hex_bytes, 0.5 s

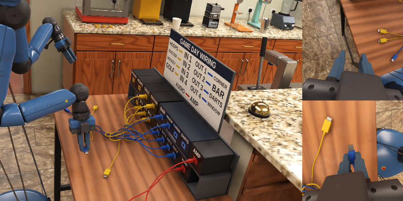R -158 783 1090, 17 97 -17, -90 8 -42, 14. L -344 671 1732, 59 81 -8, -10 -2 -99, 34. Base. Camera 1662, 6 44 89, 99 -14 0

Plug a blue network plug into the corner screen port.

9A844D402AE680E61BFFF800800800800800800A3D800800800
